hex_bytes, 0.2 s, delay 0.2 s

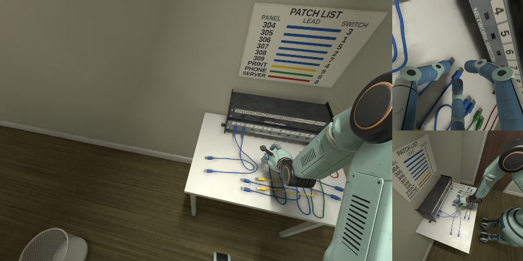R 348 682 402, 10 68 72, 91 -36 21, 25, tips 0 -20 147, 18 10 147, -18 10 147. Base. Camera 758, 0 79 62, 100 0 0

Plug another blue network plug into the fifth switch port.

7168677EF8228027C0D2B800800800800800800800800800800800800
